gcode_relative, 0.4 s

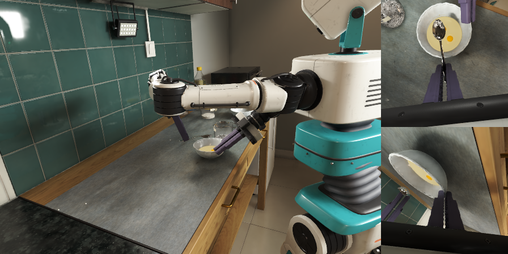R 290 332 50, 18 79 -59, -91 -9 -40, 5. L 393 432 87, -8 -31 -95, -97 25 0, 8. Camera -477 681 456, 90 -28 -34, -32 -94 -6

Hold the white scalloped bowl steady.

T1 G91 G1 X0.0 Y0.0 Z0.0 A0.0 B0.0 C0.0 S0.0
T2 G91 G1 X-0.2 Y-0.1 Z1.9 A1.7 B0.1 C-0.1 S0.0
